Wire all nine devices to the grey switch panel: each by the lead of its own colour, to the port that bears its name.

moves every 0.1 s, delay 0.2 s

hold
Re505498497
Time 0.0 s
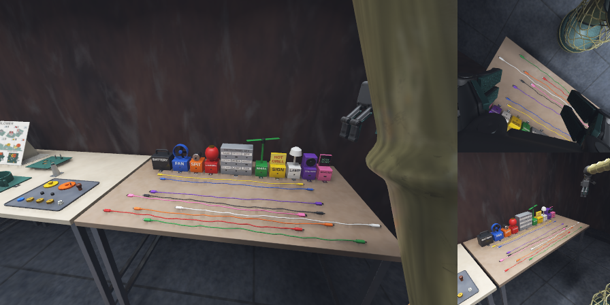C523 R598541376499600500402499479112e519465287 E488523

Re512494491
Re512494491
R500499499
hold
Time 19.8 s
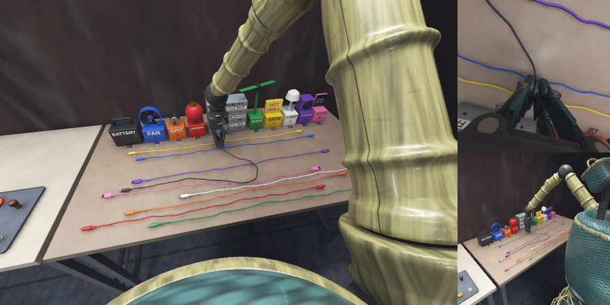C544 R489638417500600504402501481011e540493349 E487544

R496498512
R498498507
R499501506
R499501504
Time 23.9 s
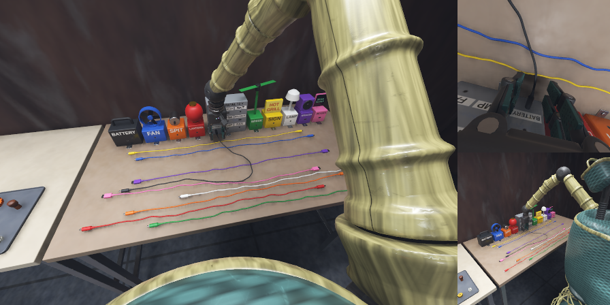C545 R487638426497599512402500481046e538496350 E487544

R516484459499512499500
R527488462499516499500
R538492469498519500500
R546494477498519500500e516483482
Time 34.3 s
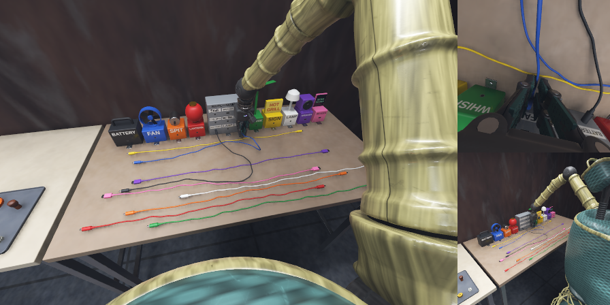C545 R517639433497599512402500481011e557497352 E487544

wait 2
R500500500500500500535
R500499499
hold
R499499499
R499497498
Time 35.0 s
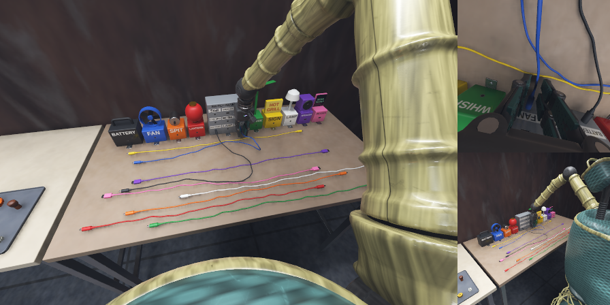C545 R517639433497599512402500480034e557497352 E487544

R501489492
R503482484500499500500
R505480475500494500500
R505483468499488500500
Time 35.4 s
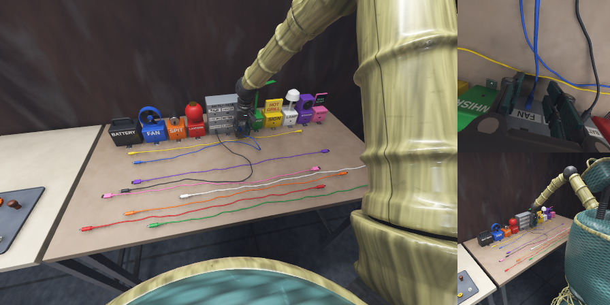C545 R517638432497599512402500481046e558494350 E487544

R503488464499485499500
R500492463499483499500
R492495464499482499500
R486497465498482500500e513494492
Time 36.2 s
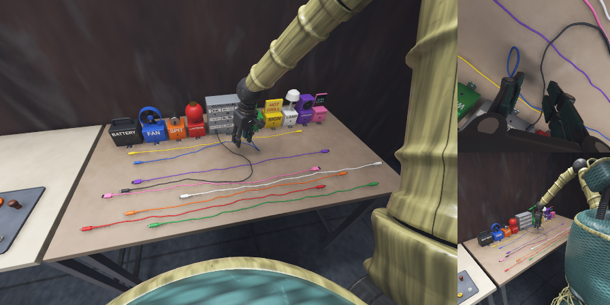C545 R514629403494599509419500442046e568482337 E487544

R475502471499482499500
R475502471499482500500
R474502471499482500500
R475502471499481499500
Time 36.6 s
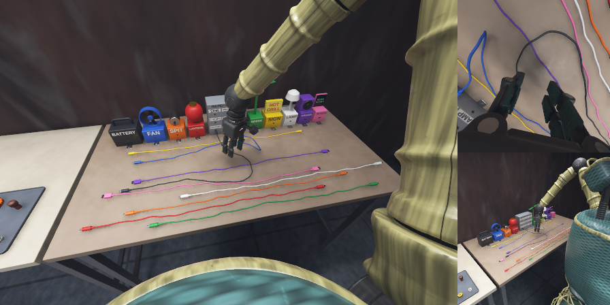C544 R503630390494600506438501422046e566481336 E487544

R475502472499482499500
R474502471499482499500
R475502471499482499500
R475502471499482499500e491504504
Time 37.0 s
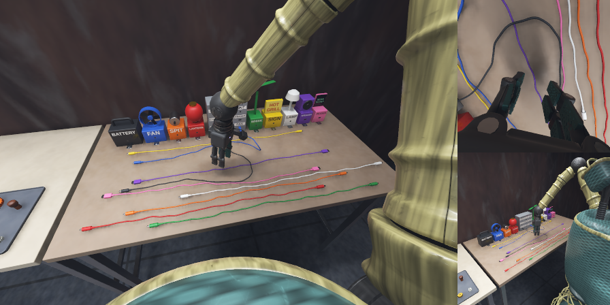C544 R492631378494600503462501408046e561481336 E487544

R475502471499482500500e490504504
R475502471499482500500e487503503
R475502471500482499500e484502503
R475502471500483499500e482502503
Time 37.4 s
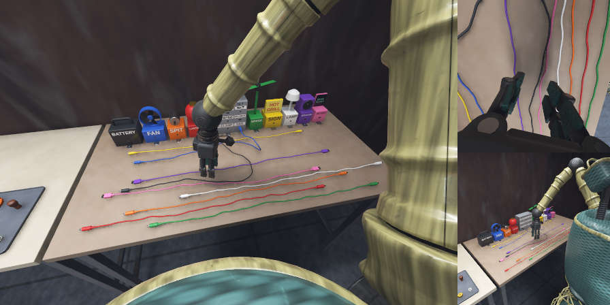C545 R481631365495600501489501401046e555481337 E487544

R476502473500486500500
R479501477499491500500
R488500486499495500500
hold
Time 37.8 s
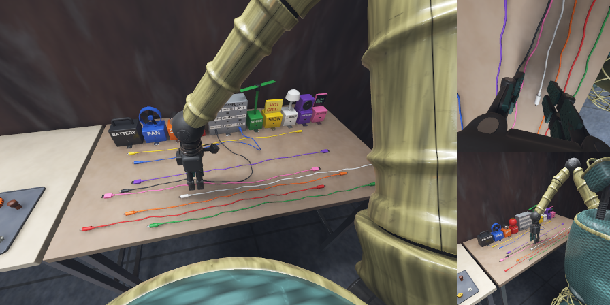C545 R470633353497600500514501401046e546482338 E487544

hold
hold
R499511498500500500478
R498521497500499500500
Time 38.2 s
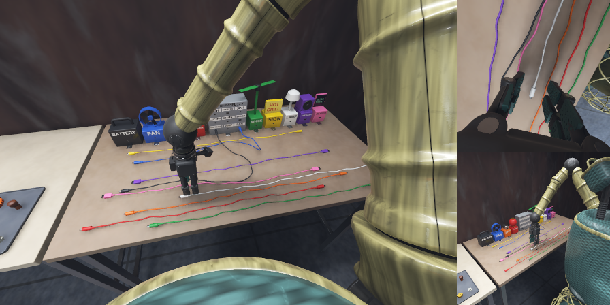C545 R467633350497600500518500402046e543482338 E487544

R499524497
R500522498501499500500
R500516498
R499511499
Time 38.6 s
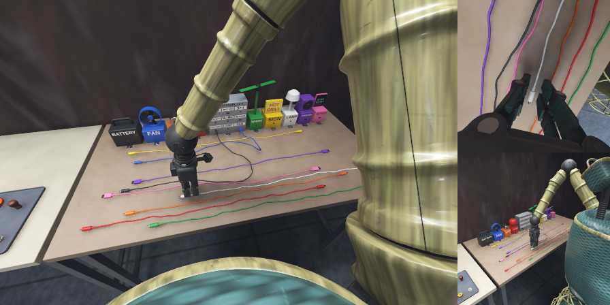C545 R467640349497600499519500402024e538484340 E487544

R500506500
R500502500
hold
hold
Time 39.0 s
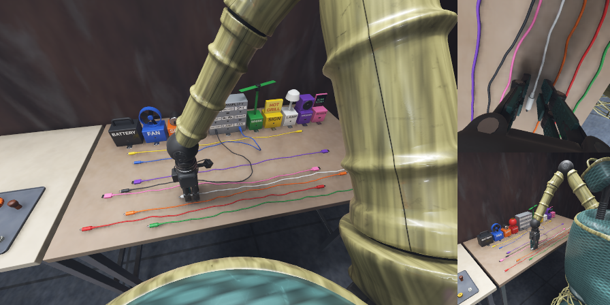C544 R467645348497600500519501402024e532486340 E487544

R500501500500500500476
hold
hold
hold
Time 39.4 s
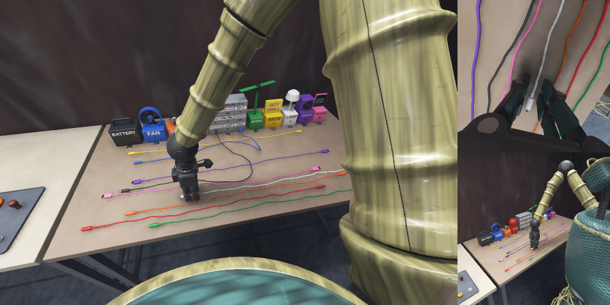C544 R467645348497600500519500402020e532486340 E487544

hold
hold
R500495502500502500500
R502484506500506500500
R505477510500511500500e523491495
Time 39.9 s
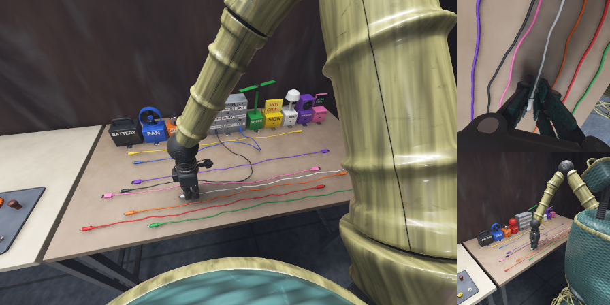C544 R467645348497600500519501402011e532486340 E487544

R507477514500515500500e523491494
R508480518500517500500e518491492
R508482520499518500500e514491492
R508483520500518500500e512492492
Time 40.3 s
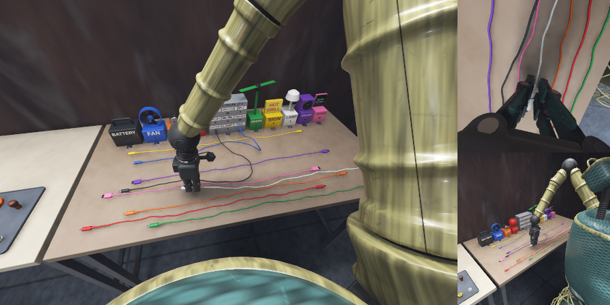C544 R469637353496600501504501400011e539482338 E487544

R509485521500518500500e510493492
R511487521500518500500e509494493
R512488522500518500500e508494494
R514491522500518499500e506495495
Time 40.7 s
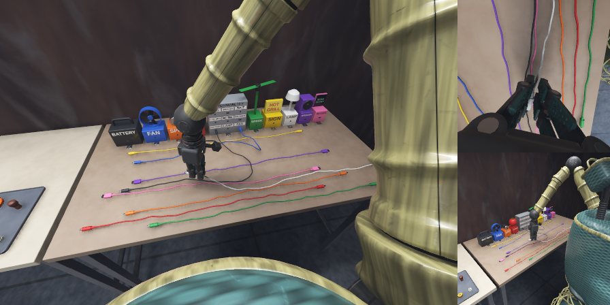C544 R473629361496600501477500403011e546479334 E487544

R515493522501518499500e504496495
R516495523501518500500e503497496
R516497522500518500500
R517500521500518500500
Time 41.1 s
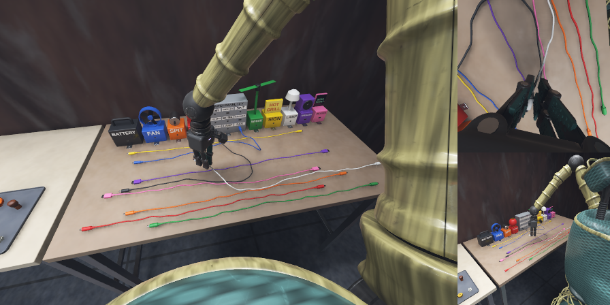C545 R479625371497600502451500413011e549477332 E487544

R518501521500518500500
R518502520501517500500
R518503520501518500500
R518504520500518499500
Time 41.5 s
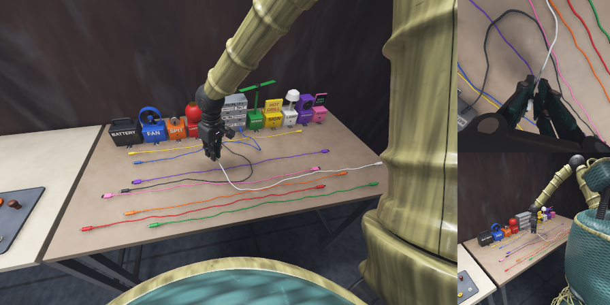C545 R486625380497600502429500429011e551476332 E487544

R519505520500518499500
R518506520500518500500
R517506520501518500500
R517508521501517500500
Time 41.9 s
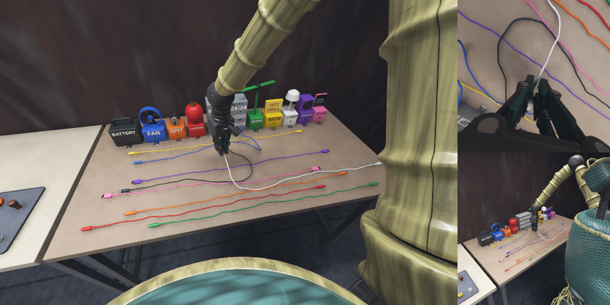C545 R495627389498600503413500451011e549477332 E487544

R516508523500516499500e497508509
R514512528500513499500e500513515
R514517535e503520522
R510519535e503522524
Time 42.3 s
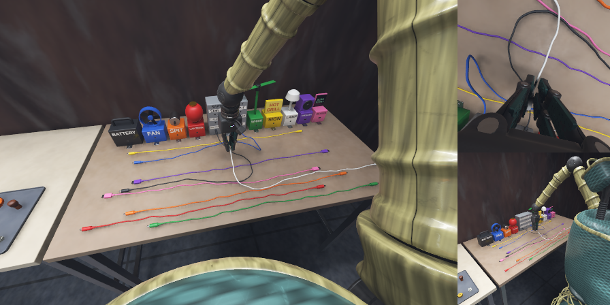C544 R502630399499600504403500475011e548480336 E487544

R503518530
R499512520
R499505508
R500500501
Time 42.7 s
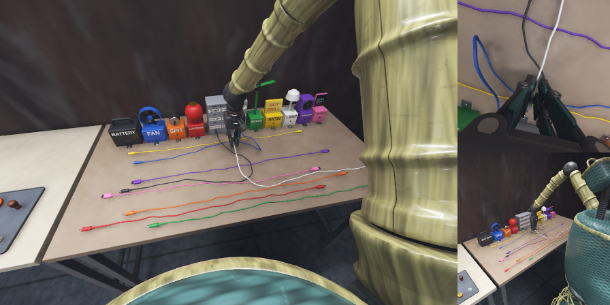C545 R506638413500600503402500481011e549489346 E487544

hold
hold
hold
hold
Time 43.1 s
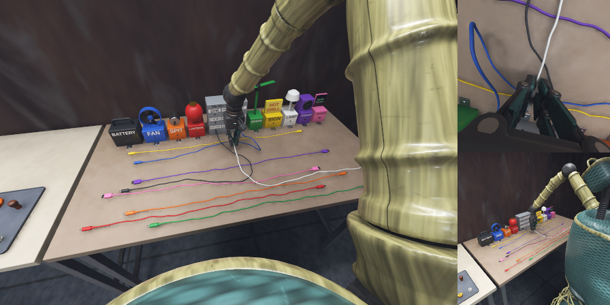C544 R506639415500600504402500481011e549491347 E487544

R499499499
hold
R499500500
hold
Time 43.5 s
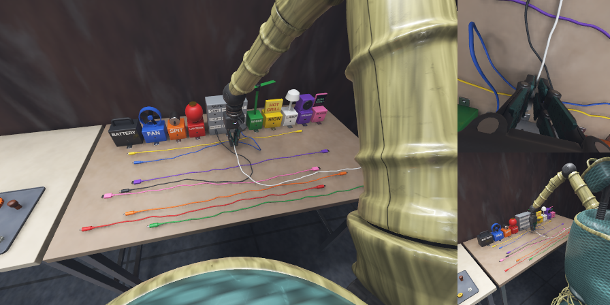C544 R506639415500600504402500481011e549491347 E487544

hold
R495500515
R490500529
R490501530
R494500521
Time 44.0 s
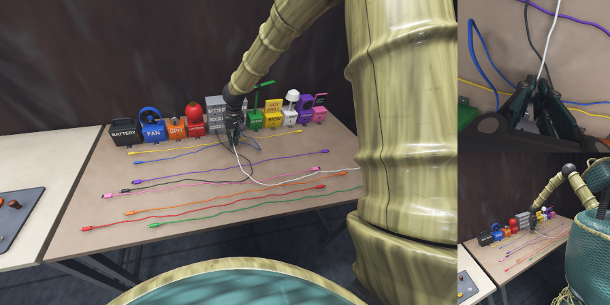C544 R505639418500600504402500481011e548492349 E487544

R497498513501500501500
R498499509
R498501508504500501500
R498500508507500501500
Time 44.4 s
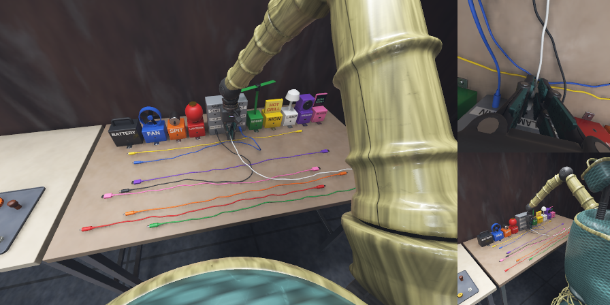C544 R502639428499600504402500481011e547497353 E487544

R497499508506500501500
R497499510505500501500
R498498508
R498498508
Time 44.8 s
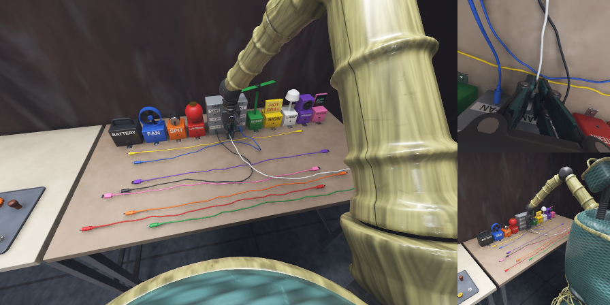C544 R502640431499600509402500481011e545497353 E487544

R498499507503500501500
R498499507
hold
hold
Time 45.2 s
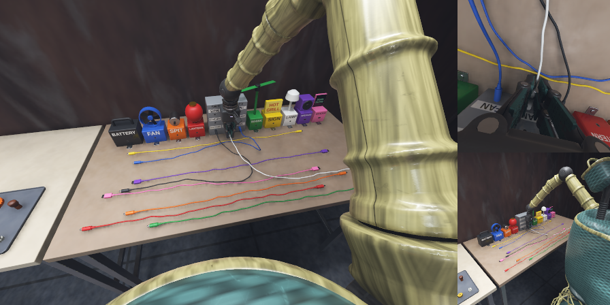C544 R502639431498599510402500481011e545497353 E487544

R499499504
R500499500
R500499498
hold
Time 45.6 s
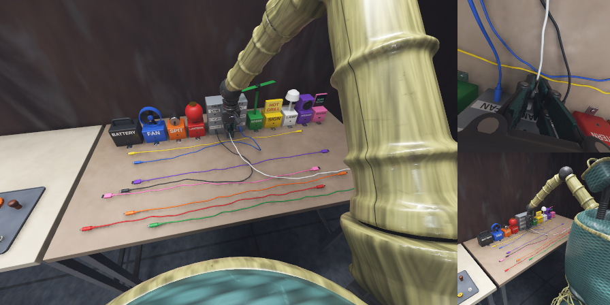C544 R502639431498599511402500481011e545497352 E487544

hold
R499498499500500500535
hold
hold
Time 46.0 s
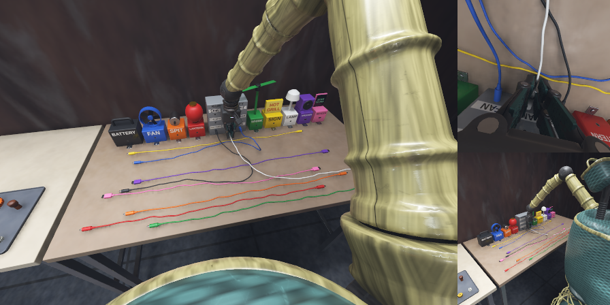C545 R502640430498599512402500481011e545496351 E487544

hold
hold
hold
R500497498
R502488491
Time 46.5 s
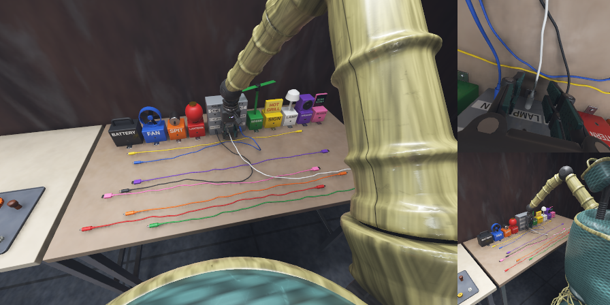C545 R502639430498599512402500481046e545496351 E487544

R504480480500498500500
R506478466500495500500e514475477
R504481455500491500500e516474474
R494486451499486500500e511477476
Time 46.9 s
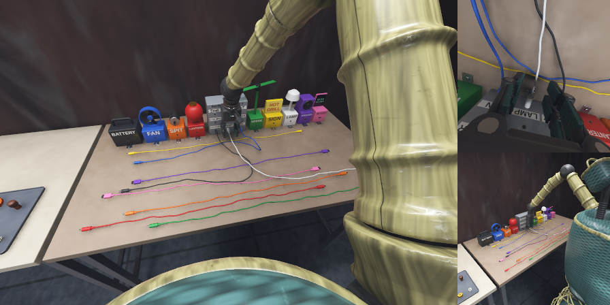C545 R503635426497599512402500480046e546491347 E487544

R482490451499483499500e504482481
R469493455499482499500e497487486
R462495459498481499500
R458497463498481500500
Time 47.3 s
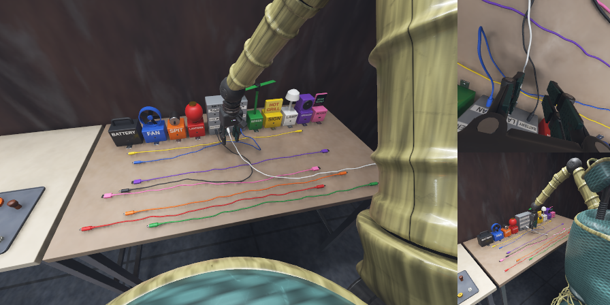C544 R500628406495599512408500462046e550480337 E487544

R456498465498482500500
R453499467499482500500
R452500469499481500500
R450501472499481499500
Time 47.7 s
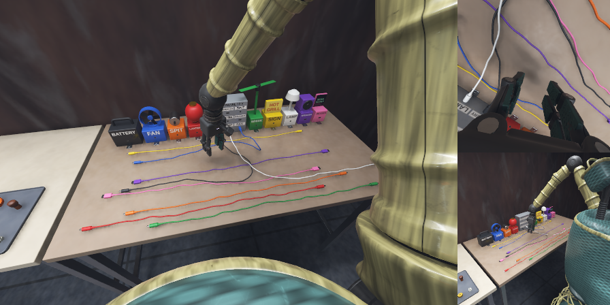C545 R482626389494599509422500437046e545478333 E487544

R449502474499481500500e478509507
R448504475499482500500e479512509
R449504478499482500500
R449504479499481500500
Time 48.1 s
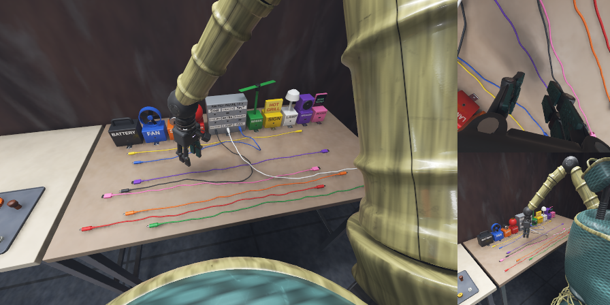C544 R461627377493600506443501418046e534480334 E487544

R447504479500481500500
R447505479500482500500
R448505479499482500500
R449505479499481500500e472521509
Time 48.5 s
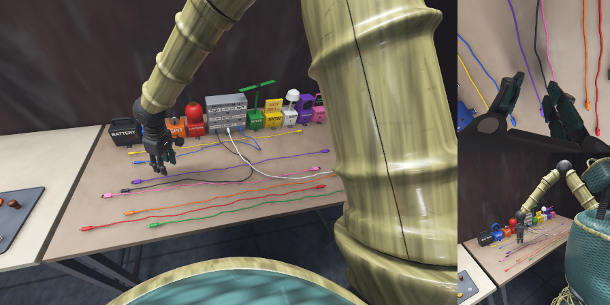C545 R438628367493600503468501405046e522486337 E487544

R449504480500482500500e470522508
R449504480500482500500
R451504480500484500500
R458504483500489500500
